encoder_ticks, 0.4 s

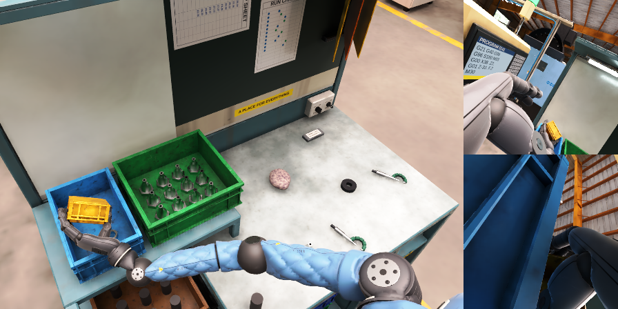R joints 61 20 -61 47 -67 -50 33, 777 -349 299, 52 -82 24, 79 56 25, 96, tips 17 -11 122, 29 106 124, 6 98 126, -18 111 119. L joints 58 35 -13 132 66 -70 89, 422 93 568, 10 -96 -28, -97 -2 -26, 96, tips 17 13 122, 29 -106 124, 6 -107 125, -18 -107 121. Torso joints 509. Camera 296 141 1151, 13 -68 -72, -98 -22 4
2739,2273,1355,2588,1287,1484,2418,96,17,-11,122,29,106,124,6,98,126,-18,111,119,2711,2444,1897,3553,2796,1253,3058,96,17,13,122,29,-106,124,6,-107,125,-18,-107,121,509

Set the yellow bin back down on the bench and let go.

2714,2324,1402,2698,1367,1485,2356,81,13,13,125,33,93,128,6,80,125,-20,104,122,2711,2443,1897,3553,2795,1253,3059,96,17,13,122,29,-106,124,6,-107,125,-18,-107,121,509
